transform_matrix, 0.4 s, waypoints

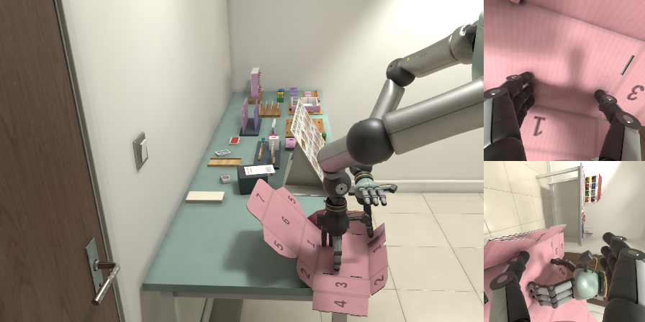R 361 -58 104, -17 94 -28, -4 28 96, 117, tips 0 -68 145, 23 68 147, 0 67 147, -23 68 147. L 468 24 20, 0 -1 -100, -18 98 -1, 99, tips 0 59 145, 23 -58 147, 0 -57 147, -23 -57 147. Base. Camera 429 1162 814, 24 -89 -40, -97 -24 -5
right matrix: -0.985 -0.044 -0.169 0.361 -0.174 0.280 0.944 -0.058 0.006 0.959 -0.283 0.104; gripper: 0.117; thumb: 0.000 -0.068 0.145; index: 0.023 0.068 0.147; middle: 0.000 0.067 0.147; ring: -0.023 0.068 0.147
left matrix: -0.983 -0.183 0.003 0.468 -0.183 0.983 -0.007 0.024 -0.002 -0.008 -1.000 0.020; gripper: 0.099; thumb: 0.000 0.059 0.145; index: 0.023 -0.058 0.147; middle: 0.000 -0.057 0.147; ring: -0.023 -0.057 0.147
base: 0.000 0.000 0.000

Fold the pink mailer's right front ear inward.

right matrix: -0.985 -0.040 -0.169 0.387 -0.174 0.278 0.945 -0.078 0.009 0.960 -0.281 0.114; gripper: 0.119; thumb: 0.000 -0.070 0.144; ring: -0.023 0.067 0.147
left matrix: -0.984 -0.178 -0.002 0.466 -0.178 0.984 0.009 0.025 0.001 0.009 -1.000 0.012; gripper: 0.096; index: 0.023 -0.057 0.147; middle: 0.000 -0.055 0.147; ring: -0.023 -0.057 0.146
base: 0.001 -0.001 -0.001
